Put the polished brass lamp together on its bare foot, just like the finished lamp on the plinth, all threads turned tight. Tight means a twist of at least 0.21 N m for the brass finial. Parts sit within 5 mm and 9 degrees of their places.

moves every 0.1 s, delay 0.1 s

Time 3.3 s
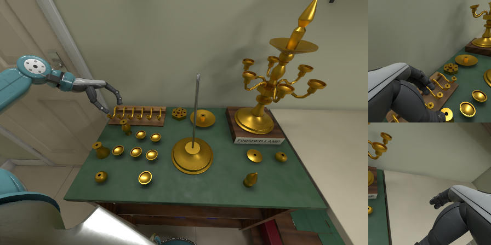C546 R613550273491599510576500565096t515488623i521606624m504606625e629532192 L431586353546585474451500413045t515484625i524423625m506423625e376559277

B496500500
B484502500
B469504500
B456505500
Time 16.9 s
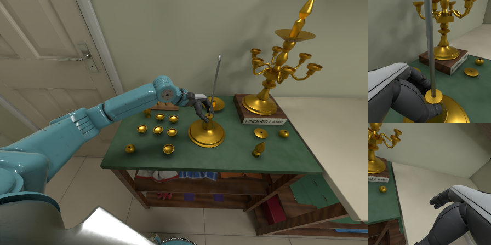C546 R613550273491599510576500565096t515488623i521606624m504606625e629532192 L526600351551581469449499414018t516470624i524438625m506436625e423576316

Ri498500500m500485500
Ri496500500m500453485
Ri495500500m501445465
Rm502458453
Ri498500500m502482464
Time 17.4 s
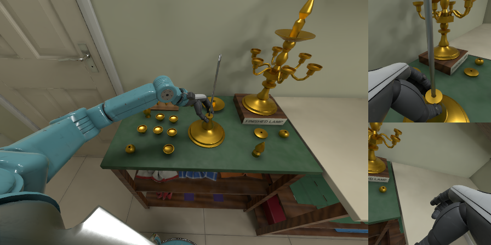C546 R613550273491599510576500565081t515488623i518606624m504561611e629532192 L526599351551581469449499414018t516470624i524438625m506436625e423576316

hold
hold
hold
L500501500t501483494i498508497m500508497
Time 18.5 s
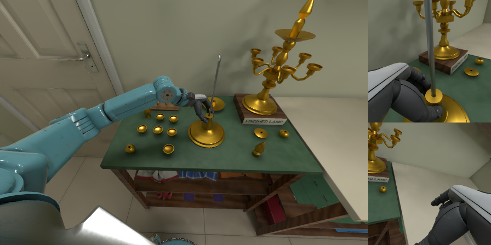C546 R613550273491599510576500565072t515488623i516605624m506544575e629532192 L526600351550581469449499414026t516474624i524435625m506432625e423576316

Lm500495500
Lt500502500
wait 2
R499504505t500505501i500495501 L497495502
R497511513501499501500t500511501i500489501 L492486505
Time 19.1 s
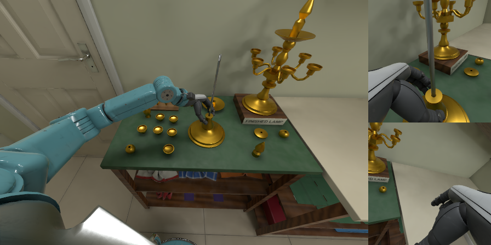C546 R613550273491599510576500565072t515488623i516605624m506544575e629532192 L526600351551581469449499414040t515481624i524426625m506425625e423576316

R494519524502499502500t500513501i500492501 L487478508
R492527534504499503500t500506500i500494500 L484474510
R491533540504498503500t500504500i500495500 L481476509500499500500t500505500i499495500m500495500
R491535542505498503500t500506501i500491501m500500499 L478482505500497501500e482486499
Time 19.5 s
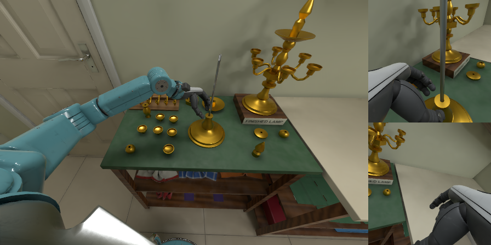C546 R611558282488599512575501566055t515500624i516595625m506543575e630534198 L521592354551581469449499414040t515481624i524426625m506425625e420572317

R490535542505498504500t500502500i500498500 L471486501500494501500i500496500
R491536542506498505500 L461485499500492501500
R491536542506499505500 L453482498501491502500
R490537541507499505500i499501500e496514526 L451480498501490503500
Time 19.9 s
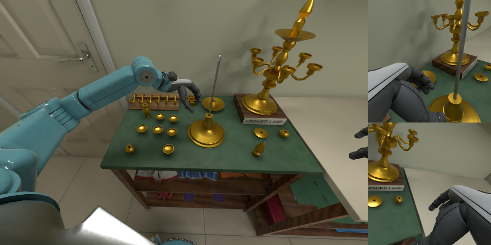C546 R607572299482597518573501568049t515503625i516590625m506544574e630539209 L509585355552581474456499410050t515486624i524421625m507421625e410566314

R489537541507499505500 L452478498502490505500
R489537540507499506500 L452476498502490507500
R489537540508499507500 L453476499502490509500
R488537540508500507500 L454475499503490510500
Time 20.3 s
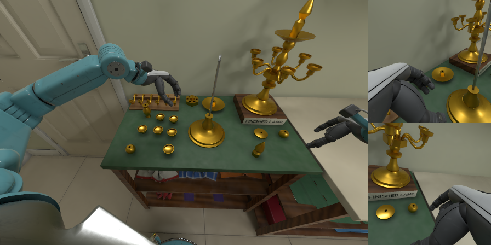C546 R602588317474593525572501569050t515502624i515591625m506544574e628546221 L489576354550585484469500405050t515486624i524421625m507421625e395556306

R488537539509500507500 L454475499503490511500
R487537539509500507500 L453476499502491512500
R488533534508500507500e486522522 L453477500502491513500
R490526526507500506500 L454477500502491515500
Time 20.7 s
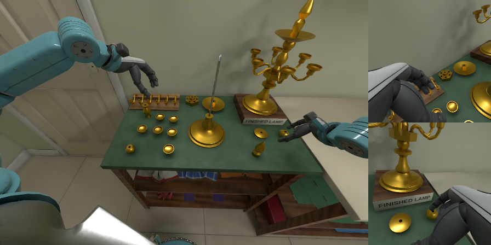C546 R597603333465587535571501570050t515502624i515591625m506544574e623556231 L469566354538592494484500401050t515486624i524421625m507421625e386546298

R495516516505500504500 L454477500501491515500
R498507507 L455477500501491515500
R500500502502501500500 L460480500500492514500
L469485501500493511500
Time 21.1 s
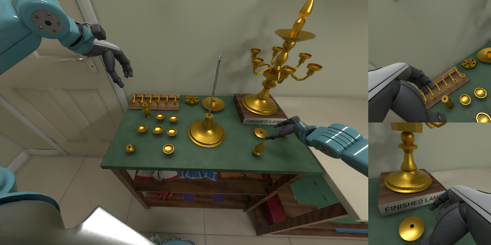C546 R594610341459582540571501570050t515502624i515591625m506544574e619561236 L449557354519598500497500400050t515486624i524421625m507421625e383540294

L481492501500496507500
L492497501
R500500500 L498499500
L500500500500500501500
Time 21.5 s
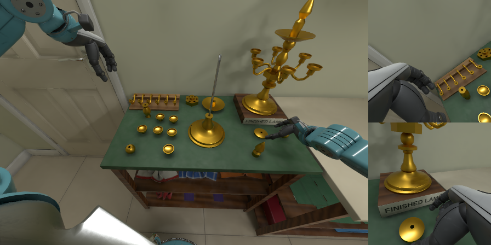C546 R594610341460582541572500570050t515502624i515591625m506544574e619562235 L439553354508600501503500400050t515486624i524421625m507421625e383540294

hold
hold
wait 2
R500500501
hold
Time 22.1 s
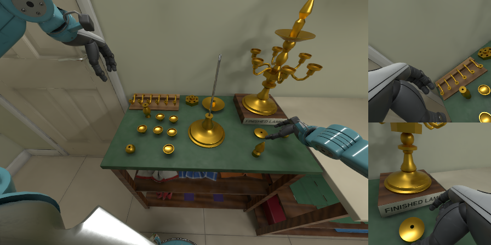C546 R594610341460582541572500570050t515502624i515591625m506544574e619562235 L439553354507600501503500400050t515486624i524421625m507421625e383540294

hold
hold
R496508505
R492517510
R490520511
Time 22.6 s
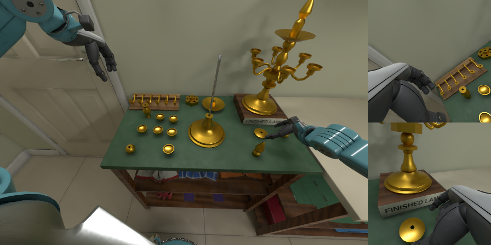C546 R593611342460582541572500570050t515502624i515591625m506544574e619562236 L439553354507600501503500400050t515486624i524421625m507421625e383540294

R492517510t499503500i500497500
R493515508t500504500i501496500
R494513506t500512500i501489500m500500498
R496508503t500503500i500497500m500500501
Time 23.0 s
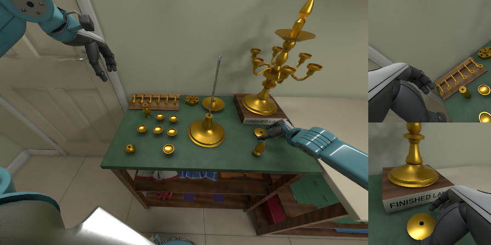C546 R590618346460582541572500570047t515504624i515589625m506544574e614567241 L439553354507600501503500400050t515486624i524421625m507421625e383540294

Rt500498500i500502500m500500501
hold
Rt500502500i500496500
Ri500495500
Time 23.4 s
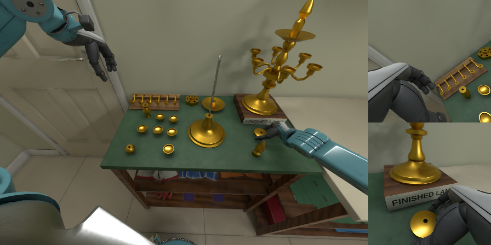C546 R589620347460582541572500570044t515506624i515587625m506543574e613568242 L439553354507600501503500400050t515486624i524421625m507421625e383540294

hold
Rt500504500i500495500
Rt500504500
Ri500501500
Rt499504500i500502500
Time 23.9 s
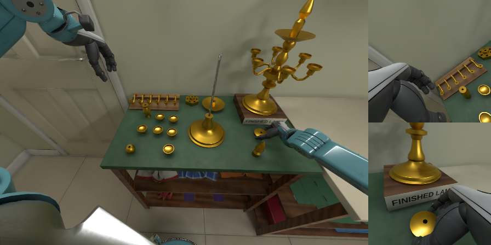C546 R589620347460582541572500570036t516512624i515582626m506544574e613568241 L439553354507600501503500400050t515486624i524421625m507421625e383540294

Rt500511499i501487499m500500499
Rt501524496i502473495m500500497
Rt503534491i504464490
Rm500500497
Rt503536490i504464489m500500497
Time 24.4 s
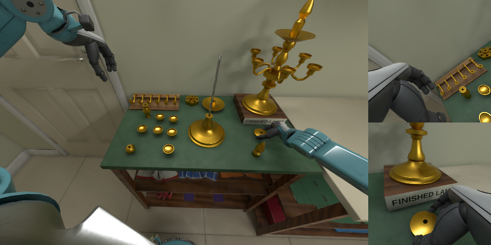C546 R589620347460582541572500570032t516514624i516579625m506544572e613568241 L439553354507600501503500400050t515486624i524421625m507421625e383540294

R500500501m500500497
Rm500500497
hold
Rm500500497
R500494500
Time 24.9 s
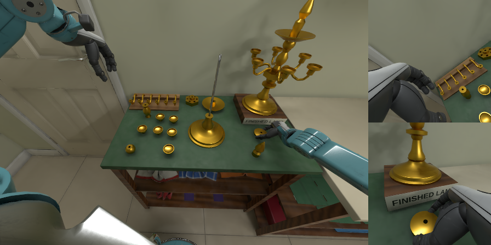C546 R589620347460582541572500570032t516515624i514579625m506544568e613568242 L439553354507600501503500400050t515486624i524421625m507421625e383540294

R500484500t502536490m500500497e505488501
R496471499500498500500
R489464495500496500500
R481459493500494500500m500501498
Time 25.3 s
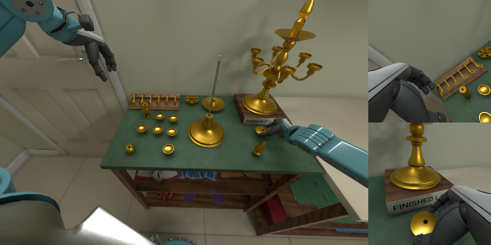C546 R588615347460582541571500570032t515515624i514579625m506544564e614564242 L439552354507600500503500400050t515486624i524421625m507421625e383540294

R474455491500493500500
R470451492500492500500e505476502
R470450492500492500500e503474505 L500500500
R470450494499492500500e500474507
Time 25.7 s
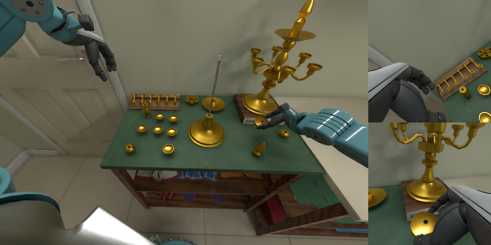C546 R578597343456582537564499577032t514515624i514579625m506545563e617556241 L439552354507600501503500400050t515486624i524421625m507421625e383540294

R470450495499491500500e497475510
R471449498500491500500e495475511
R472449501500491501500e493475513
R472448504500491501500e489474516
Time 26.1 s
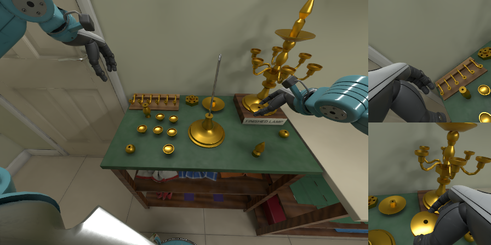C546 R566576341453582531555500584032t514515624i514579625m506545563e616546245 L439553355507600501503500400050t515486624i524421625m507421625e383540295

R473448506500491500500e486473517
R474448508500490500500e483474518
R474449509500490500500e481474517
R473450509500490500500e477474519
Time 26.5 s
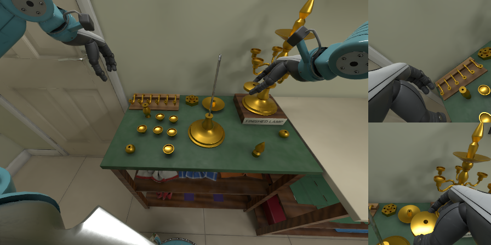C546 R554555343448582524543500590032t514515624i514579625m506545563e611535252 L439552354507600501503500400050t515486624i524421625m507421625e383540295

R471450508501490500500e475474518
R474456506501492500500e477477514
R479465504501494501500
R487479502500496501500
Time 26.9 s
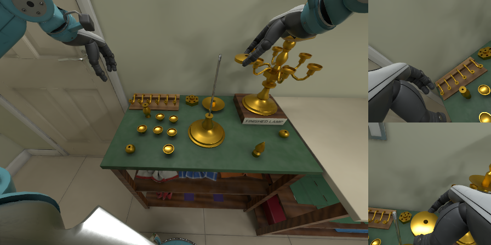C546 R543535346446582517530500595032t514515624i514579625m506545563e601525259 L439553354507600501503500400050t515486624i524421625m507421625e383540294

R494490501
hold
hold
hold
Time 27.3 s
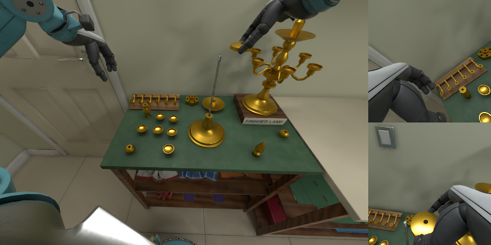C546 R539530347444582515527500596032t514515624i514579625m506545563e597522261 L439552354507600501503500400050t515486624i524421625m507421625e383540295

hold
R490500503
R479500506
R472501508500500501500
R473502507
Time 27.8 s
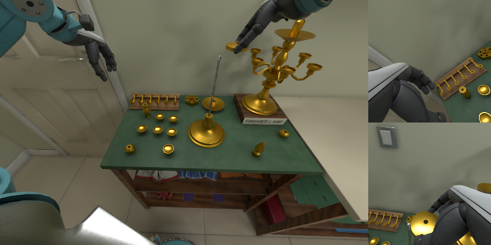C546 R535530348444582515527500596032t514515624i514579625m506545563e595522263 L439552354507600501503500400050t515486624i524421625m507421625e383540295

R483506505
R492509502501500501500
R499510500
R500511499
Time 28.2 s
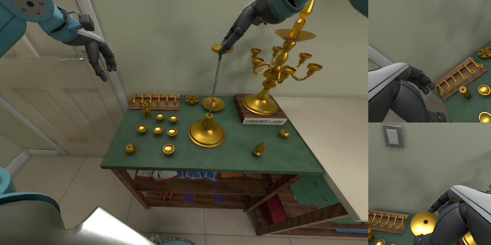C546 R527532350443581516527500596032t514515624i514579625m506545563e590523266 L439552354507600501503500400050t515486624i524421625m507421625e383540294

R500514500
R500520500e505507499
R501533500
R501545499
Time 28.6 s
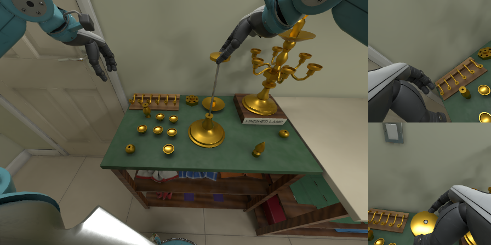C546 R527539350443581516527500596032t514515624i514579625m506545563e592526265 L439553355507600501503500400050t515486624i524421625m507421625e383540294

R501554500
R501555500
R501556500e506528498
R501556499e504527498
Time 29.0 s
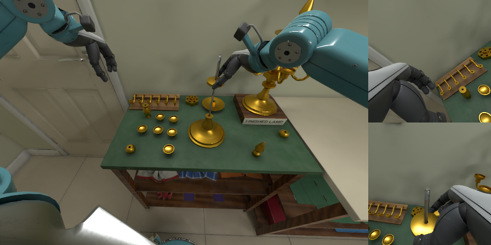C546 R528560350443581516527500596032t514515624i514579625m506545563e596538265 L439553355507600500503500400050t515486624i524421625m507421625e383540294

R501556500e502528498
R501553500
R501542499
R501529499
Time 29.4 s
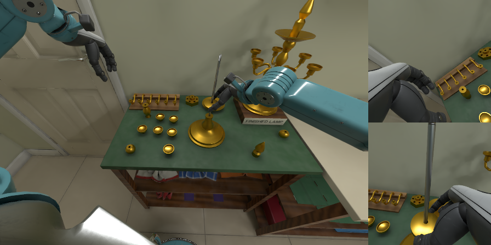C546 R528583350443581516527500596032t514515624i514579625m506545563e597549264 L439553354507600501503500400050t515486624i524421625m507421625e383540294

R501518500
R501511500
R501505500
hold
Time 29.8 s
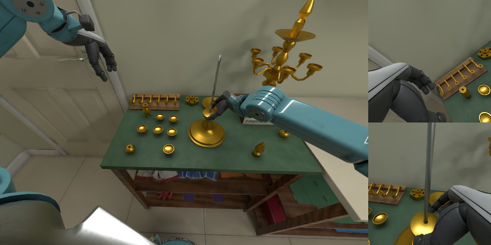C546 R528592350443581516527500596032t514515624i514579625m506545563e596555263 L439553354507600501503500400050t515486624i524421625m507421625e383540294

hold
R500500500t501519497i502481497
Rt499500500i500499500
Rt500499500i500501500
Rt500499500i500501500
Rt500499500i500501500
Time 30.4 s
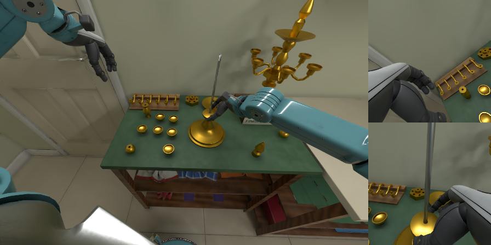C546 R528593350443581516527500596036t515512624i514581625m506545563e596555263 L439553355507600501503500400050t515486624i524421625m507421625e383540295

Rt500498500i500502500
Rt500491500i500508500m500499504
Ri501510500m500498507
Rt501495500i501506500m500498508
Ri501500500m500500506
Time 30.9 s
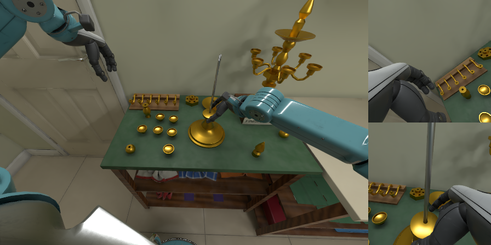C546 R528593350443581516527500596047t515504625i515590625m506543568e596555263 L439553355507600501503500400050t515486624i524421625m507421625e383540295

R504495499t500501500m500501505
R510487497t500501500
R515478496e512484495
R518474495
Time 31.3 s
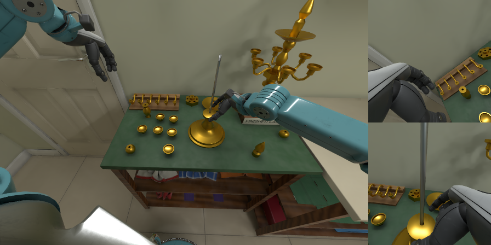C546 R530589349443581516527500596046t515505625i515588625m506543574e598554262 L439553355507600501503500400050t515486624i524421625m507421625e383540294

R520478494t500494500i500506500
R521488492499501499500t500489500i500511500
R528499488
R537504483500502499500
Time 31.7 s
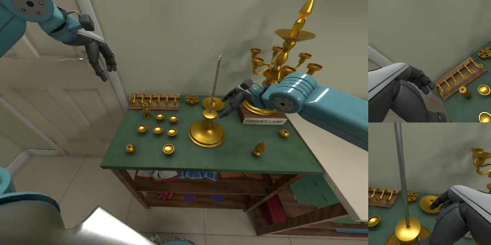C546 R539582346444581516528500596059t515497625i515597626m506544574e604549258 L439552354507600501503500400050t515486624i524421625m507421625e383540295

R546508481500503499500
R550510481499503498500e526500469
R551511484499503498500e523498469
R551512487499503498500e520499470
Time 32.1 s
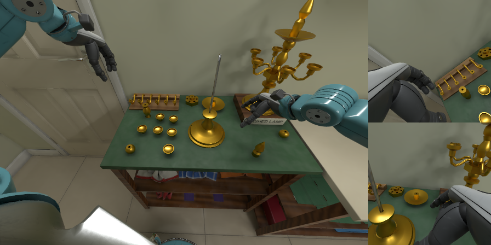C546 R558586339446582518532500595063t515494625i515599625m506544574e615550247 L439552354507600501503500400050t515486624i524421625m507421625e383540294

R552514490499503498500
R552516494499504498500
R551516499499504497500
R551517503499505497500
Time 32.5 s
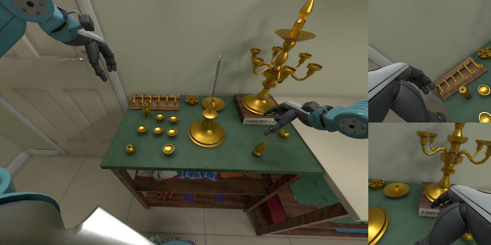C546 R580592336450584520537500593063t515494625i515599625m506544574e621550236 L439552354507600501503500400050t515486624i524421625m507421625e383540294

R551518506498505497500
R551520507498506497500
R549520509499506496500e498503504
R548519510499506496500e496503508
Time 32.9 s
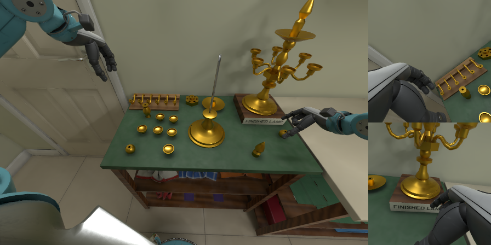C546 R601599338455587521543501590063t515494625i515599625m506544574e622553233 L439552354507600501503500400050t515486624i524421625m507421625e383540294

R543517509498506496500
R533514507498506497500
R520509504499504498500
R508504502
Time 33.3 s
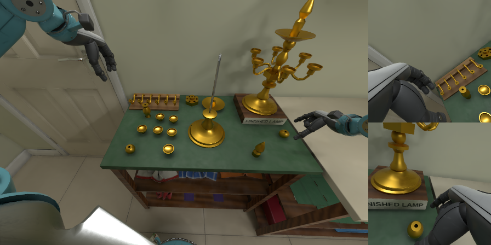C546 R617606341460589522550501586063t515494625i515599625m506544574e620554237 L439552354507600501503500400050t515486624i524421625m507421625e383540295

hold
hold
hold
Ri501501500m500500505
Rt500498499i504503499m499504522
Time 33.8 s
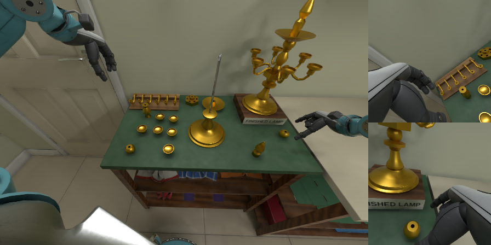C546 R618606342461589523551500586063t515494625i515599625m506544574e620555238 L439552354507600501503500400050t515486624i524421625m507421625e383540295

Rt500495499i507505499m498527543
Rt500494499i507505499m499552544
Rm501556527
Rm502534508
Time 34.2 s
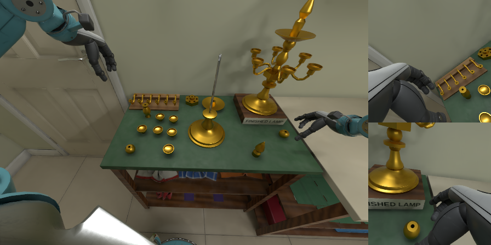C546 R618606342461589523551500586088t515489623i522605624m504579623e620555238 L439552354507600501503500400050t515486624i524421625m507421625e383540295

Rm502517500
hold
hold
Rm500502500
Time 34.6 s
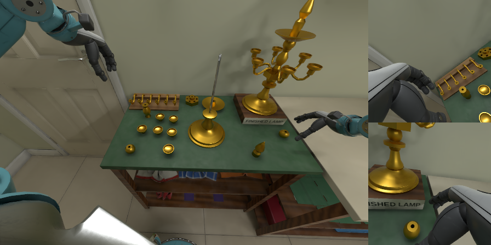C546 R618606342461589523551500586096t515488623i523606624m507606625e620555238 L439552354507600501503500400050t515486624i524421625m507421625e383540295

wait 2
Rt500509501i500492501m500496500
Rt500514501i500487501m500490500
Rt500515501i500486501m500488500
Rt500513500i501488500m500488500
Rt500506500i500489500m500488500
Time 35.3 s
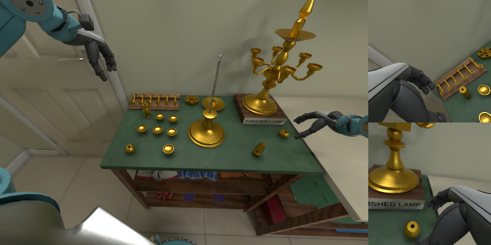C546 R618606342461589523551500586080t515501624i523593626m507597625e620555237 L439552354507600501503500400050t515486624i524421625m507421625e383540295

Rt500507500i500496500m500488500
Ri500496500m500495500
Rt500501500i500500499m500500499
Rt500506500i500496500m500498500
